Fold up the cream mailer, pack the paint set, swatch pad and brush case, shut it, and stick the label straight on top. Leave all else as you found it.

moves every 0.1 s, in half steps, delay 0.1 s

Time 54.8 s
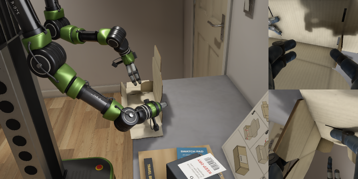C527 R511643489527548584409540506065t500479647i512537646m488584643e419564455 L491627531531590468507531595059t500539646i512462646m488462646e397565571

L456502528481462523500
L456502528481462523500
L456502528483462523500
L456502530483460523500
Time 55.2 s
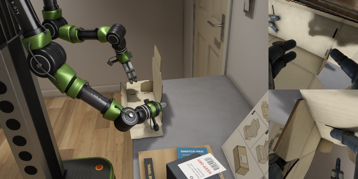C527 R511643489527548584409540506065t500479647i512537646m488584643e419564455 L484628535527590466482540590059t500539646i512462646m488462646e393565572

L456502528483462523500
L456502530483462523500
L456502530483462523500
L458504530483460523500
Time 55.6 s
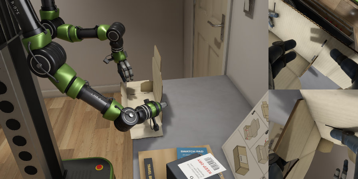C527 R511643489527548584409540506065t500479647i512537646m488584643e419564455 L477628540523590462458544579059t500539646i512462646m488462646e390564573

L467502522485468519500
L477502513
L490500505496492506500
hold
